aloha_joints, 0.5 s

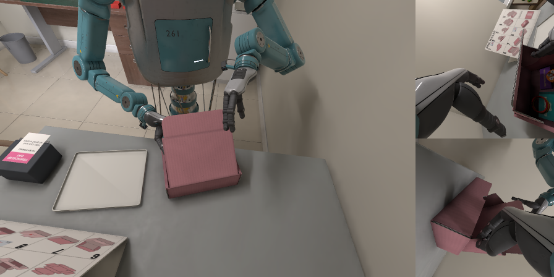R joints 2 29 -31 115 -10 -10 -43, 488 -117 839, 97 -6 -25, 10 98 15, 0, tips 14 33 123, 21 45 124, 4 47 124. L joints 46 33 -49 129 14 -71 20, 512 76 959, 52 1 -85, -65 65 -39, 96, tips 15 12 123, 21 -106 124, 4 -107 125. Torso joints 274. Base. Camera 854 -110 1333, -61 19 -77, 24 97 5
[0.801, 0.573, -0.862, 2.257, 0.237, -1.238, 0.348, 1.00, 0.015, 0.012, 0.123, 0.021, -0.106, 0.124, 0.004, -0.107, 0.125, 0.036, 0.511, -0.548, 2.007, -0.168, -0.178, -0.759, 0.00, 0.014, 0.033, 0.123, 0.021, 0.045, 0.124, 0.004, 0.047, 0.124, 0.274, 0.000, 0.000, 0.000]

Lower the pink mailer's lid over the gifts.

[0.922, 0.094, -0.921, 1.968, 0.042, -1.577, 0.572, 1.00, 0.016, 0.012, 0.123, 0.021, -0.106, 0.125, 0.005, -0.106, 0.126, 0.039, 0.512, -0.550, 2.005, -0.168, -0.177, -0.759, 0.00, 0.017, 0.056, 0.114, 0.018, 0.027, 0.114, 0.004, 0.042, 0.122, 0.274, 0.000, 0.000, 0.000]
